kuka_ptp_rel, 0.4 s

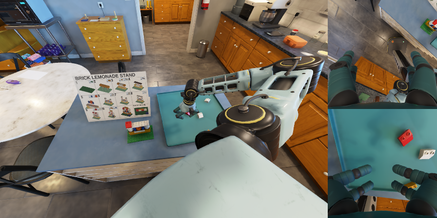R joints 56 99 -87 127 -104 63 -34, 304 -394 87, 0 1 -100, -42 -91 0, 34, tips 19 -25 109, 19 25 109, -19 25 110, -19 -25 109. L joints 2 136 27 86 139 -113 108, 354 353 565, 0 0 -100, 0 -100 0, 112, tips 19 66 131, 19 -66 131, -19 -66 131, -19 66 131. Torso joints 803. Base. Head -41 52. Camera 108 -50 645, 46 -40 -79, -66 -75 0

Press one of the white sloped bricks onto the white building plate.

R: PTP_REL {A1 0.44, A2 6.07, A3 -9.11, A4 -10.23, A5 5.59, A6 -10.73, A7 -19.59}
R: GRIP(34.2)
L: PTP_REL {A1 -0.04, A2 -0.15, A3 -0.10, A4 0.30, A5 -0.09, A6 0.26, A7 0.08}
SET_torso({t1 1.7})
